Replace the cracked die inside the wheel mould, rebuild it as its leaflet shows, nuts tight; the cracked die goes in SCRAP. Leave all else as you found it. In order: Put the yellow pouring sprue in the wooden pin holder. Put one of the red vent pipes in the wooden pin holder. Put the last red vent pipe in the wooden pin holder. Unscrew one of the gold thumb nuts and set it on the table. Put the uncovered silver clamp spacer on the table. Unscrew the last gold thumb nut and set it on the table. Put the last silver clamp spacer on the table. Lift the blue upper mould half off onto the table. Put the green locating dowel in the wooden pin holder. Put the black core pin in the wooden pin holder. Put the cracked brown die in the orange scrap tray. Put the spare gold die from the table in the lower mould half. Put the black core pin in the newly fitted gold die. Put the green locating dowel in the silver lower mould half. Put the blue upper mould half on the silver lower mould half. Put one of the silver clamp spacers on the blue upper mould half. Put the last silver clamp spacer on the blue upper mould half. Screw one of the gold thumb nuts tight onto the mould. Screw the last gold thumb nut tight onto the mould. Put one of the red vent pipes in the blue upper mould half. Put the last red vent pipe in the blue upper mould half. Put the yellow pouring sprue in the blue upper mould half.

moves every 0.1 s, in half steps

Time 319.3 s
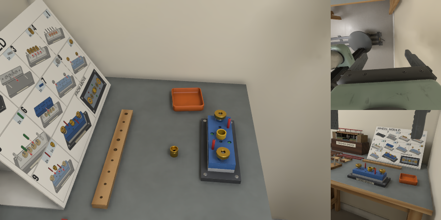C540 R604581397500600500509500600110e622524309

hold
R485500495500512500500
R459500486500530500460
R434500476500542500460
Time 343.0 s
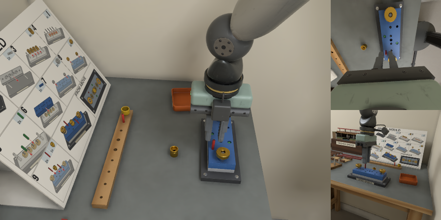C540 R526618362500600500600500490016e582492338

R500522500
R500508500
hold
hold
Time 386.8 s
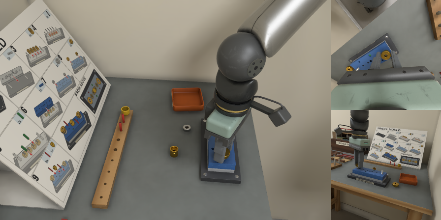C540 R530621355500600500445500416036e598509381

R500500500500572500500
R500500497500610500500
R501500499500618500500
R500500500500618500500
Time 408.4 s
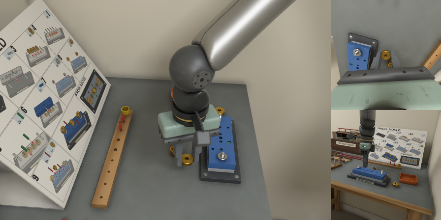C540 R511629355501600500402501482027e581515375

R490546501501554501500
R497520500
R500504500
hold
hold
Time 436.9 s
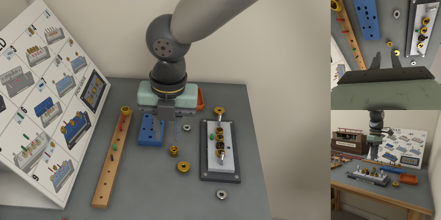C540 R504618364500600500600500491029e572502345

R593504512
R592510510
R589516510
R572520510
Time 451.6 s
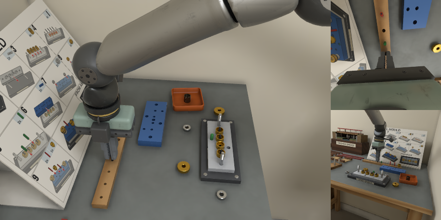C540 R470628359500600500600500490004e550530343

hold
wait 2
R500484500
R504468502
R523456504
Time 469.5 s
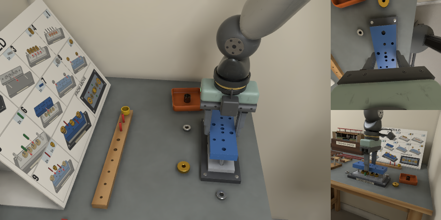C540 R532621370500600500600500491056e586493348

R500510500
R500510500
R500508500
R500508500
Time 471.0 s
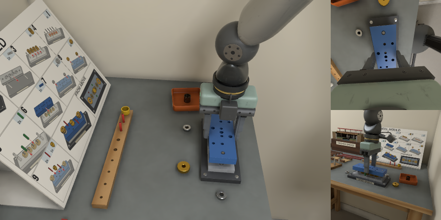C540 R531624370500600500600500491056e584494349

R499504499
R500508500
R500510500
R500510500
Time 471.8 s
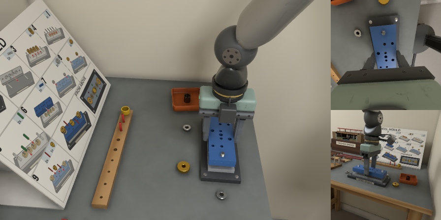C540 R531626370500600500600500491056e583496349

hold
hold
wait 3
R501498499
hold
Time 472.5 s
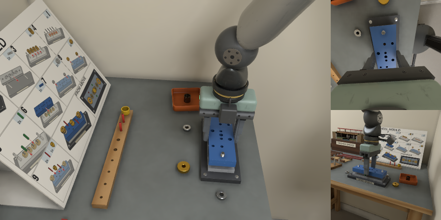C540 R532626370500600500600500491056e583495349

R501502499
R500506497
R500510497
R500510497
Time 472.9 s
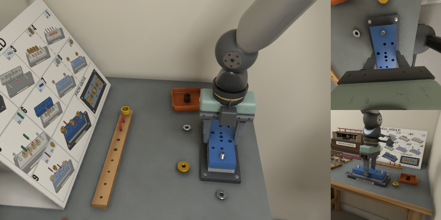C540 R532627370500600500600500491056e582496349

hold
hold
hold
R500498500
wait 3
R500500500500500500514
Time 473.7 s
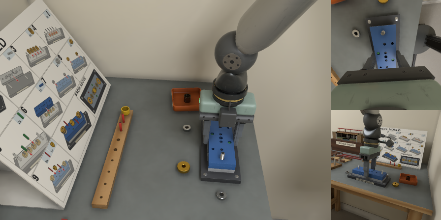C540 R532628370500600500600500491056e582497350

hold
hold
hold
R501494499
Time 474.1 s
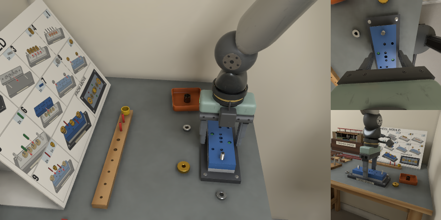C540 R532628370500600500600500491070e582497350

R500476497
R499458493500496500500
R498450477500482500500
R496452457500470500460
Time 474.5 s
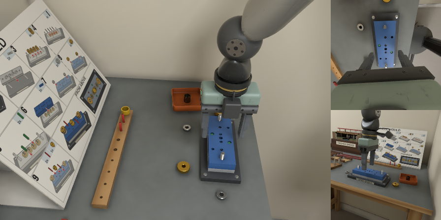C540 R531619366500600500600500500065e586492346

R492466433500464500500
R490486416500464500500
R492508409501464499500
R492526415500464500500
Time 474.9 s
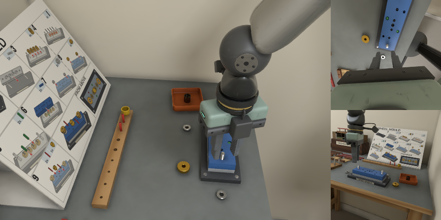C540 R529617348500600501596500528030e588489339

R493546428499464499500
R495556445499464499500
R497554467500464500500
R499540487500470500500
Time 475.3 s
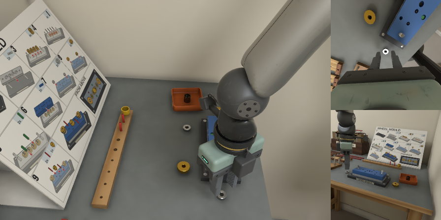C540 R529628338500600500585500553030e579494338

R500520497499484501500
hold
R500500500500500500500
hold
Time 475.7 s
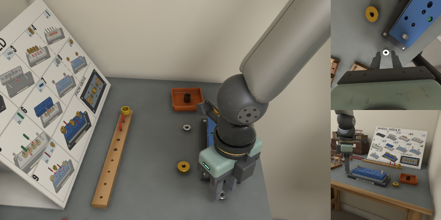C540 R528630338500600500583500556030e578495339

hold
R500504500
R499512501
R499518501e490510507
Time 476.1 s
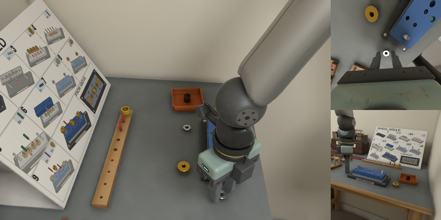C540 R528631338500600500583500556030e577496339

R500518500e488510505
R500512500e491506503
Re496502501
R500502500
hold
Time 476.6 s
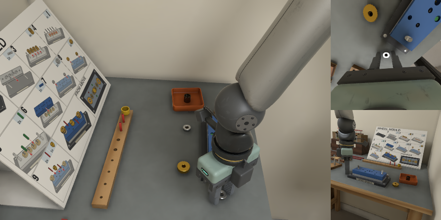C540 R528634338500600500583500556030e575498339

R500500500500500500470
hold
hold
hold
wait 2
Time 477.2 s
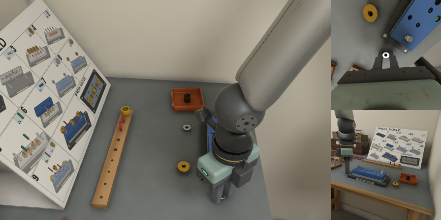C540 R528634338500600500583500556019e575498339

R500492500
R500482500500496500500
R501464504500480500500
R501446510500462500500
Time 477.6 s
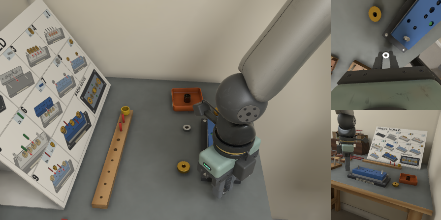C540 R528628339500600500576500565019e578495340

R502436526500454500500
R504436543500454500500
R505456558500454500500
R505478564500452500500
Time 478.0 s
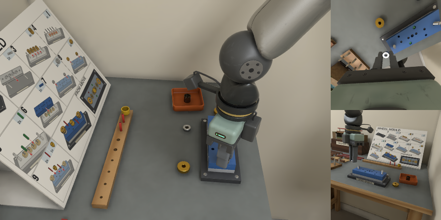C540 R529617349500600500548500588019e589490345

R504500551500452500500
R503514533500456500500
R501514516501474499500e499512523
hold
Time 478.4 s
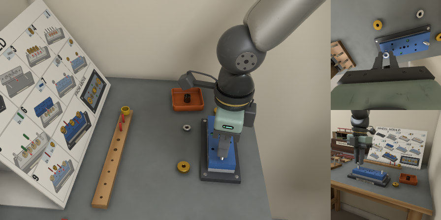C540 R530619355500600500524500597019e590492352

hold
hold
hold
R500502500
R500504500499500501500
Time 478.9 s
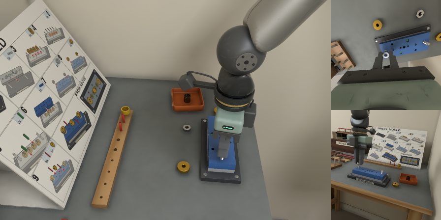C540 R530619355500600500525500597019e590493352

R499508499
R501510499
R501512499
R500512500
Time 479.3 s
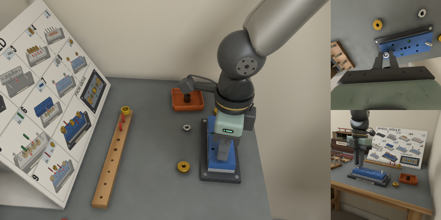C540 R530621355500600500524500597018e589493353

R500512500
R500510500
R500512500
R500510500
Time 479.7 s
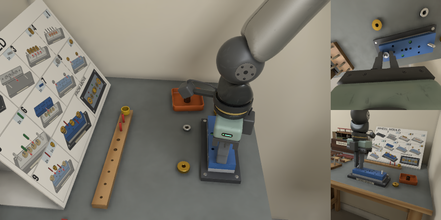C540 R530623355500600500525501597018e588495354

hold
hold
R500500500500500500512
hold
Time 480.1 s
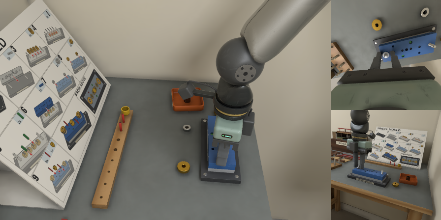C540 R530624355500600500525500597030e587495354

hold
hold
hold
R500484500
R499462501
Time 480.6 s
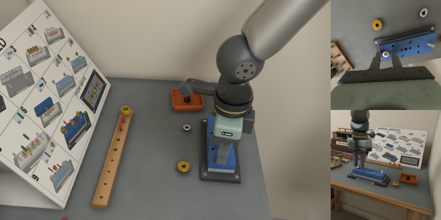C540 R530621355500600500524500597030e588494354

R491456517500488500500
R479466542500472500500
R466480567500464500500
R462494579500462500500
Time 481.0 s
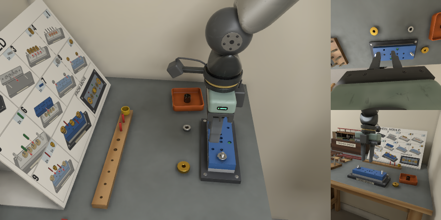C540 R524615366500600500503500600030e592494357

R459510582500462500500
R459522582500462500500
R463538575501462501500
R468552565501464501500e477562557
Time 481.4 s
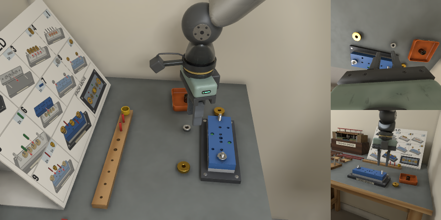C540 R516621383500600499474501597030e587505370

R479556545501464501500
R488550522501462501500
R496530507501474501500
R499512501500490500500
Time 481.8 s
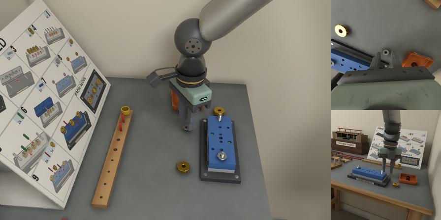C540 R514630388500600499454500589030e584515378

hold
hold
R500504500
R500512500
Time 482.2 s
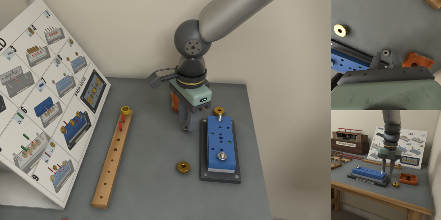C540 R514631388500600499453500588030e584515378

R500518500
R500518500
R500512500
R500506500
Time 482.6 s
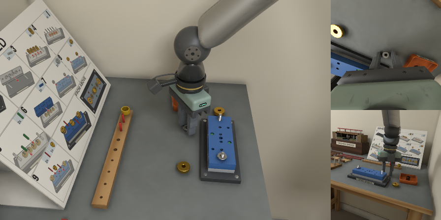C540 R513634388500600499453500588030e583517378

hold
hold
R500500500501500499470
hold
hold
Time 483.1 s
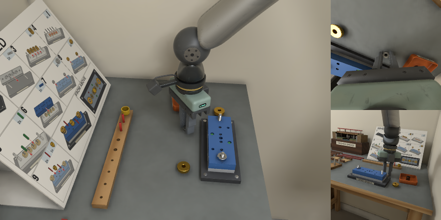C540 R513634388500600500453500588018e582517378

hold
hold
hold
R501492499
R501482499500498500500
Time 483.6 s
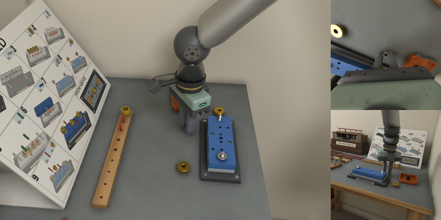C540 R514633387500600500453500588018e582517378

R506462500500480500500
R513446499500462500500
R533440497500454500500
R550444495500452500500
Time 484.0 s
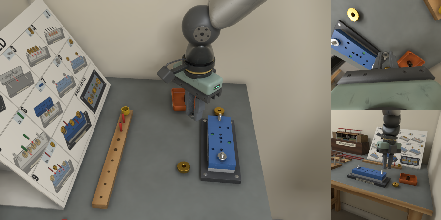C540 R519621387500600500430500571018e589510377

R562458494500454500500e566462504
R567478492499454499500
R555498495499454499500
R538508497500456500500
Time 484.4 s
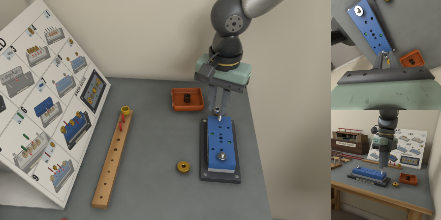C540 R532618386500600500409500542018e602504378

R518508499500474500500
hold
hold
R500500500500500500500
hold
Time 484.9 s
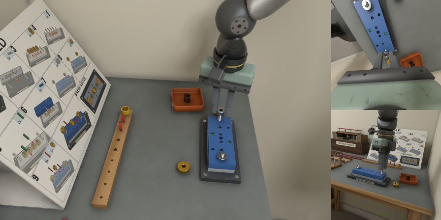C540 R533618386500600500406500535018e604504379

R500502500
R500506500
R500510500
R500510500
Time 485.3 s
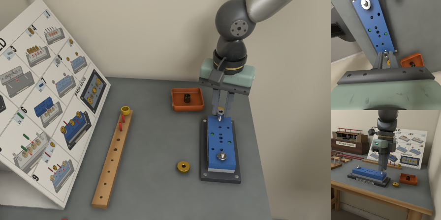C540 R533620386500600500407500536018e604504380

R500510500
R500512500
R500512500
R500510500
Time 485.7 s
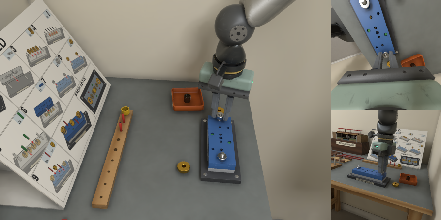C540 R533622386500600500407500536018e602505380

R500510500
R500510500
hold
hold
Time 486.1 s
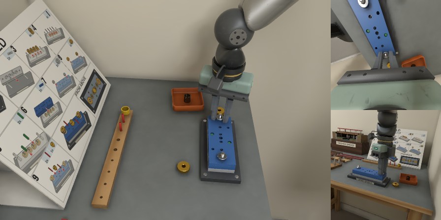C540 R533624386500600500407500536018e602506381

R500500500500498500512
hold
hold
hold
hold
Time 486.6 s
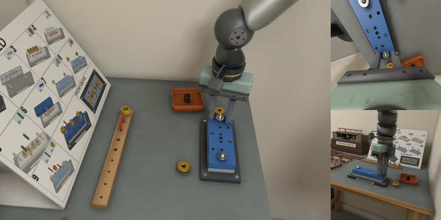C540 R533624386500600500406500535030e602506381

R500484500
R500462500
R505462523500480500500
R509480554500454500507
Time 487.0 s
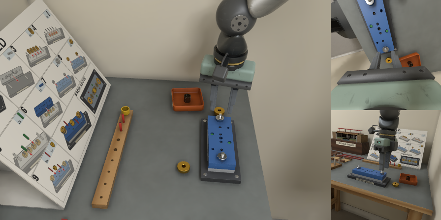C540 R533618387500600500404500529030e605504380

R513512573500438500500
R513540573500434500500e523558560
R511552553500434500500
R505550528500434500500
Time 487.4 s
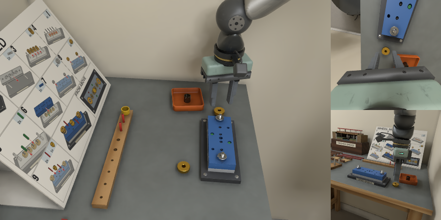C540 R536626403500600499403500474037e610515392

R503532509500454500500
R500514503500482500500
R500502500
hold
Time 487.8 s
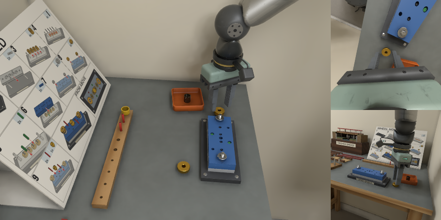C540 R536629403500600500408500460037e610519394

hold
R500504497
R499512496
R499518499
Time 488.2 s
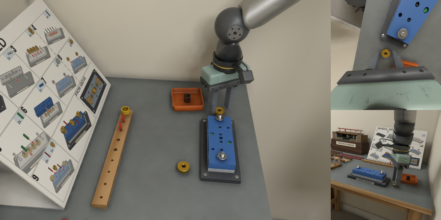C540 R536631403500600500408500460037e610519394

R500522500
R500518500
R499510499
hold
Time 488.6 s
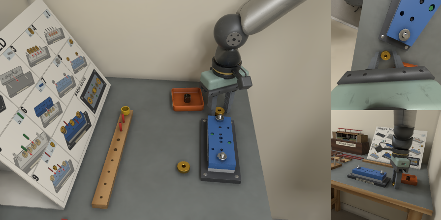C540 R536634403500600500408500461037e608521395

hold
R500500500500500500463
hold
hold
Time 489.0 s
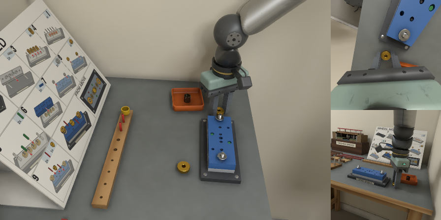C540 R536634403500600500408500461027e608521395

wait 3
R501492501
R500482500500496500500
R499462496500478500500
R499444490500460500500
